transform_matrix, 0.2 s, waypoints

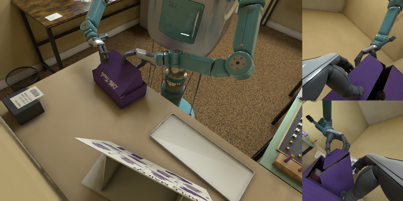R 397 -231 118, 38 61 -70, 36 60 72, 66, tips 15 7 121, 21 88 125, 4 88 125. L 361 -109 145, 38 -60 -71, -39 59 -71, 48, tips 16 -16 124, 21 -80 125, 4 -79 125. Base. Camera 976 357 790, -58 -30 -76, -54 84 8
right matrix: -0.853 0.359 0.378 0.397 0.521 0.597 0.610 -0.231 -0.007 0.718 -0.696 0.118; gripper: 0.066; thumb: 0.015 0.007 0.121; index: 0.021 0.088 0.125; middle: 0.004 0.088 0.125
left matrix: -0.841 -0.388 0.376 0.361 -0.540 0.594 -0.596 -0.109 0.008 -0.705 -0.709 0.145; gripper: 0.048; thumb: 0.016 -0.016 0.124; index: 0.021 -0.080 0.125; middle: 0.004 -0.079 0.125
base: 0.000 0.000 0.000

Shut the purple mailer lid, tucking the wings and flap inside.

right matrix: -0.853 0.361 0.377 0.395 0.522 0.596 0.611 -0.232 -0.005 0.718 -0.696 0.113; gripper: 0.081; thumb: 0.016 -0.009 0.120
left matrix: -0.877 -0.321 0.357 0.351 -0.480 0.574 -0.663 -0.106 0.008 -0.753 -0.658 0.120; gripper: 0.047; thumb: 0.014 -0.016 0.125; index: 0.021 -0.077 0.126; middle: 0.004 -0.080 0.125
base: 0.000 -0.001 0.001
